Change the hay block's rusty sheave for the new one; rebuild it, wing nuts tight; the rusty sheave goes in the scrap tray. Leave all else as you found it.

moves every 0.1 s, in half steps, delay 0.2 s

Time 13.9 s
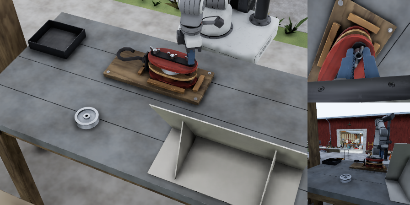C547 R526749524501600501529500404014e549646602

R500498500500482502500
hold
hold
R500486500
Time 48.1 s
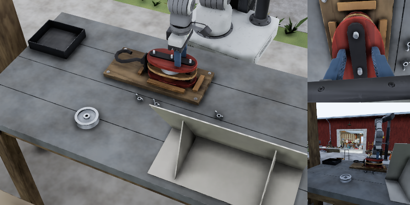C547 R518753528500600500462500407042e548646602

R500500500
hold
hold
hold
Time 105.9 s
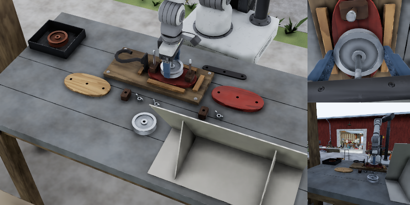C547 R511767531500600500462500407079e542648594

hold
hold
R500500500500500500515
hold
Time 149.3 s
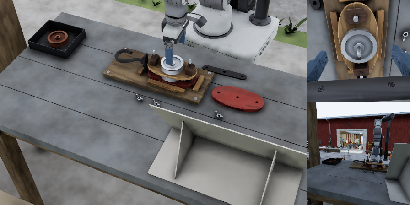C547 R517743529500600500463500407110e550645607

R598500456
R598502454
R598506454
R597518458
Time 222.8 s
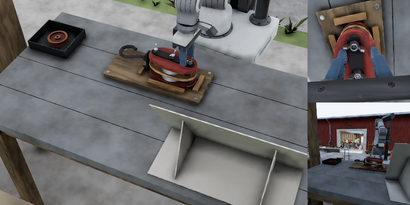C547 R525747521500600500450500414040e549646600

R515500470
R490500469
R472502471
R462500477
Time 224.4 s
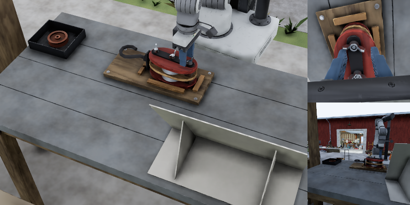C547 R525748521500600500450500414040e549646600

R515498470
R490500469
R472502471
R462500477
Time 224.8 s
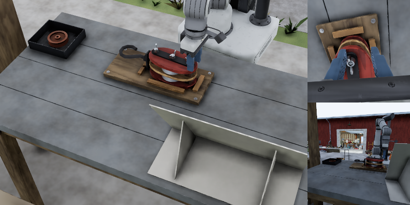C547 R528748515500600500450500414040e548647595

R461500500
R465500521
R464500531
R467500530
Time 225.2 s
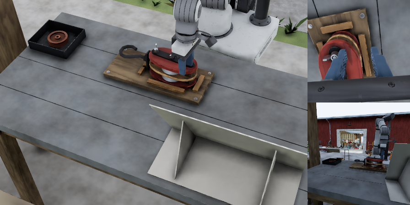C547 R520748514501600500450500414040e546647593

R487500530
R509500533
R526500530
R536500522
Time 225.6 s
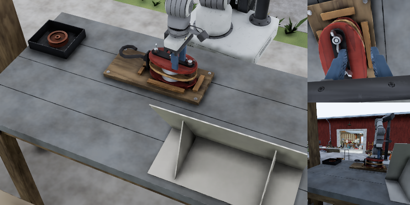C547 R517748521500600500450500414039e547646598

R539500500
R533500481
R521500480
hold
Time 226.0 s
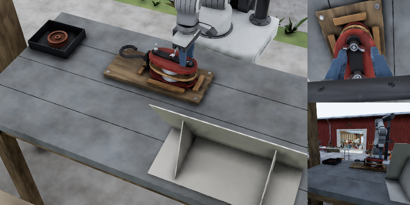C547 R524748521500600500450500414040e549646600

hold
hold
R499506504
R502510511
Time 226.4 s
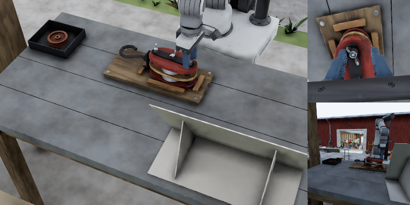C547 R526748520500600500450500414040e549646599

R501512515
R501510513
R501506506
R502502502
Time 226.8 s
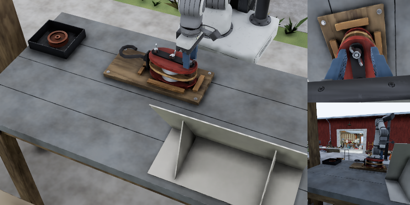C547 R526750523500600500450500414040e549646600

hold
R500500500500500500467
hold
hold
hold
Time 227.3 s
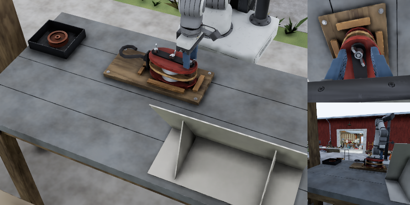C547 R526751523500600500450500414034e549646601

hold
hold
R500500500500506500500
R500500500500536500500
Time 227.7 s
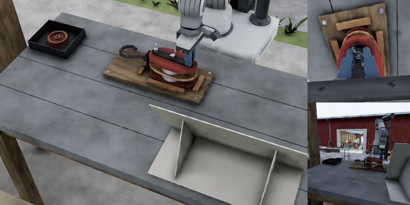C547 R526751523500600500450500414014e549646601

R500500500500568500500
R500500500500584500500
R500500500500586500500
R500500500500586500500
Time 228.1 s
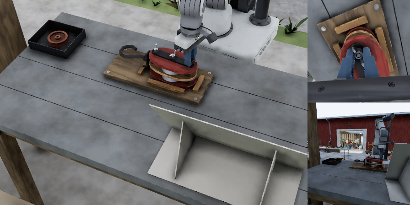C547 R526751523500600500424500435014e549646601

R500500500500588500500
R500500500500588500500
R500500500500586500500
R500500500498578500500
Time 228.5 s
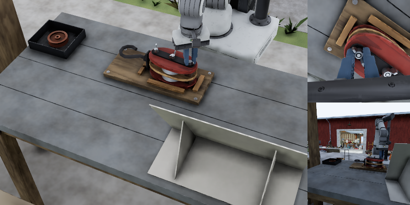C547 R526751523500600500400500495014e549646600

R500500500498568500500
R500500500500554500500
R500500500500540500500
R500500500500524500500
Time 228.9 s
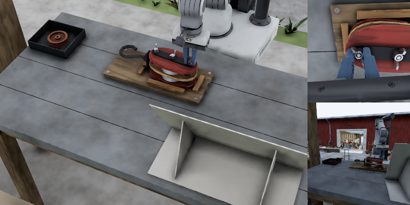C547 R526751523500600500411500545014e549646601

hold
hold
R500500500500506500523
hold
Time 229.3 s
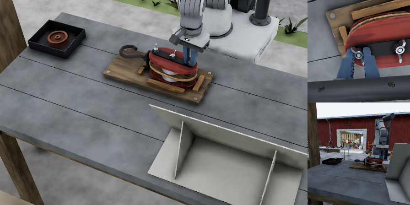C547 R526751523500600500416500555015e549646601

hold
hold
hold
hold
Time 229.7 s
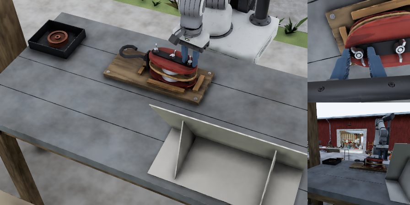C547 R526751523500600500417500556037e549646601

hold
hold
R500486500
R500470500500500500540
R500448502500500500540
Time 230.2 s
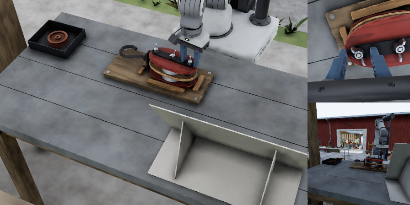C547 R526750523500600500418500557038e549646601

R501428506500500500540
R506416520500500500540
R512414537500500500540
R519428562500500500540
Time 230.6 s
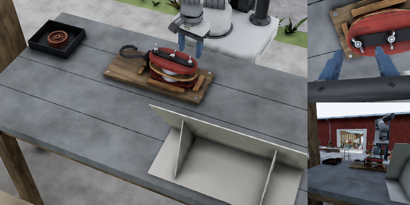C547 R526736525500600500418500557063e551645609

R522446578500500500538
R524464585
R524478579
R520488560
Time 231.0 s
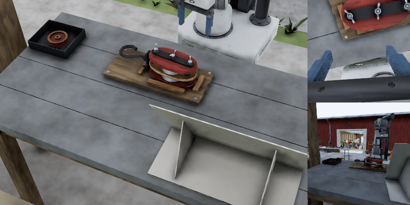C547 R531723540500600499418501557099e557645628

R512494537
R504498517
hold
hold
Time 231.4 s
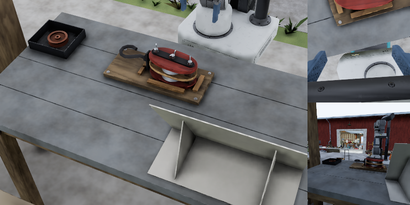C547 R534721550500600499418500557110e560647638

hold
R500500500
hold
hold
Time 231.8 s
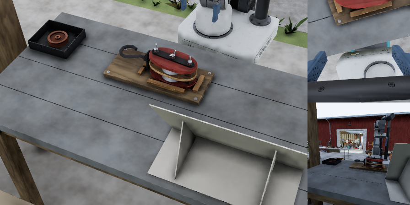C547 R534721550500600500418500557110e560647638

hold
hold
hold
hold
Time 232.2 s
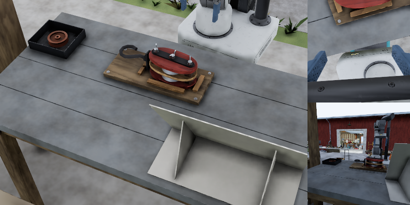C547 R534721550500600500418500557110e560647638

hold
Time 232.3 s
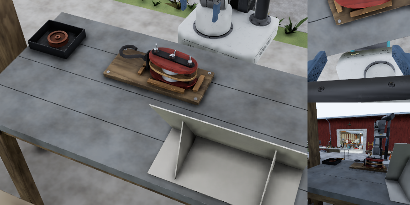C547 R534721550500600500418500557110e560647638

hold
hold
hold
hold
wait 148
done
